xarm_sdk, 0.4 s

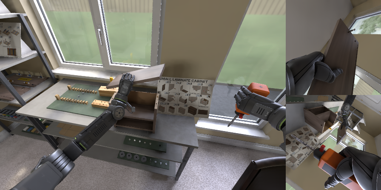R 537 -270 1207, 95 -25 -19, 24 97 -4, 38, tips 5 2 106, 17 61 109, 3 45 101, -10 45 98, -27 63 93. L 686 192 1147, 100 2 0, -1 30 -95, 1, tips 28 -33 102, 17 -51 107, 3 -41 102, -11 -52 103, -23 -53 92. Base. Head 12 38. Camera 140 17 1482, 77 16 -62, 21 -98 0
right.set_servo_cartesian([536.8, -269.7, 1207.2, -167.8, 78.9, 177.9])
right.set_gripper_position(403)
right.move_thumb(5.0, 2.3, 105.5)
right.move_index(16.9, 61.3, 108.7)
right.move_middle(3.2, 44.9, 100.6)
right.move_ring(-9.9, 45.0, 98.2)
right.move_little(-26.6, 62.7, 92.6)
left.set_servo_cartesian([686.2, 192.4, 1147.1, -90.2, 17.6, -88.7])
left.set_gripper_position(11)
left.move_thumb(27.9, -32.6, 101.8)
left.move_index(17.4, -51.2, 107.2)
left.move_middle(2.7, -41.4, 102.5)
left.move_ring(-10.7, -52.3, 102.9)
left.move_little(-23.2, -52.6, 91.9)
base.move(0.0, 0.0, 0.0)
head.move(12.0, 38.0)

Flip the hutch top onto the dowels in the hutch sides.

right.set_servo_cartesian([536.0, -269.6, 1207.9, -168.0, 78.8, 177.7])
right.set_gripper_position(251)
right.move_thumb(3.3, 21.1, 106.6)
right.move_index(16.4, 42.3, 105.7)
right.move_middle(4.1, 34.1, 93.8)
right.move_ring(-9.0, 35.5, 92.8)
right.move_little(-26.6, 62.2, 92.6)
left.set_servo_cartesian([685.4, 192.3, 1138.5, -89.9, 10.6, -88.6])
left.set_gripper_position(0)
left.move_thumb(20.8, -73.2, 69.3)
left.move_index(14.8, -15.3, 86.5)
left.move_middle(4.3, -33.7, 97.8)
left.move_ring(-10.6, -52.2, 102.9)
left.move_little(-23.1, -52.5, 91.8)
